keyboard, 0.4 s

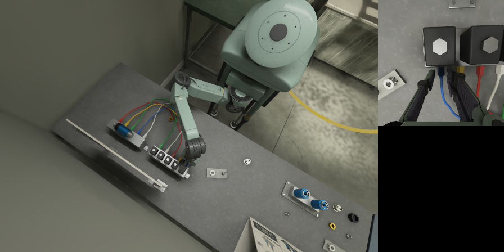R 55 910 150, -6 100 -8, -82 0 57, 28. Base. Camera 968, 6 93 36, 100 -7 0

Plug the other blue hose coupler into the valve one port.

> d5 r18 w7 z5
